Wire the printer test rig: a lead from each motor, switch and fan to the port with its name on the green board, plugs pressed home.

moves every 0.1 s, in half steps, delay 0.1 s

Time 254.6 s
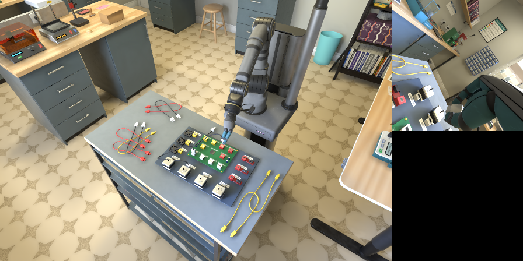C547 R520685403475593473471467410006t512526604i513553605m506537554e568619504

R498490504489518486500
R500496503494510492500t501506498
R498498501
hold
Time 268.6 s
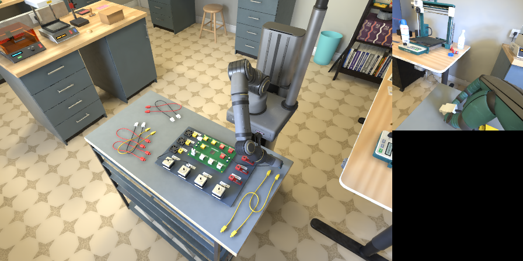C547 R578723401535582545579500438006t513526604i513552605m506536561e538641458

R500486500t501514496m500500497
R494472502i502487496m500500497
R485456507
R479448509i502487495m500500497
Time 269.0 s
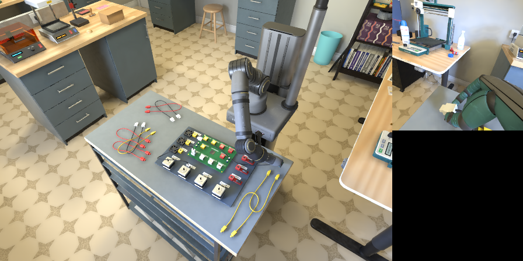C547 R578720401535582545579500438005t513526604i513552605m506536558e539640459

R478450510
R481462508
Rm500500498
hold
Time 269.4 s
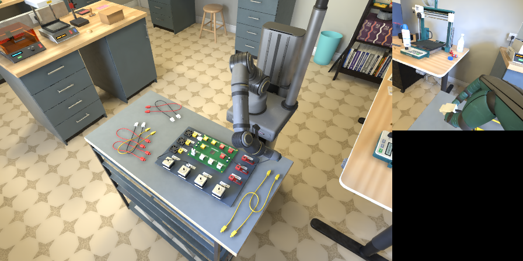C547 R574712403535582544579500438005t512526604i513551605m506536555e540636463

R498498501
Rm500501498
hold
R493494503501504502500t502519493i503482493
R479484509503510500500t502520493i503481493
R457468517504520502500i504481492
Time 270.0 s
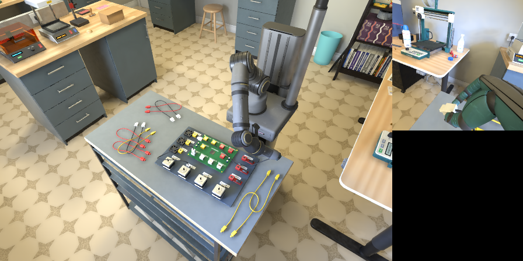C547 R574712403535582545578500438006t512526604i513551605m506537553e540635464

R436450526507530502500
R423436532508538504500
R419432537508542504500t505519493i496481492
R419430537505544503500t509518493i493482492
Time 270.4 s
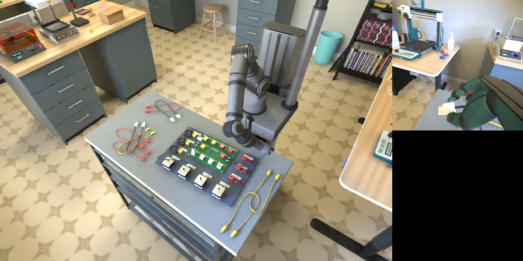C547 R565704407541582541567504426001t508529603i524549605m506537553e542630472

R422428537504546505500t512517493i493482491
R429420537499544506500
R439408539496544508500t514518493i498480491
R449396539493542508500i503483493
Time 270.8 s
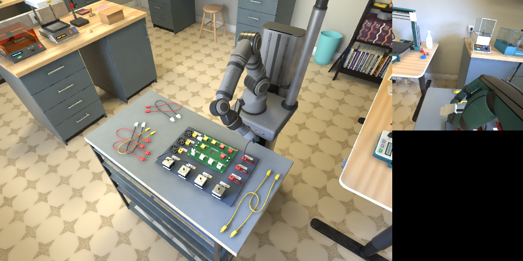C547 R550690413549583528541507409005t513526604i513550605m506537553e555621486

R455388539492544509500t504521492
R457386540492542509500
R459386538490542510500t497520492
R459384538489542509500
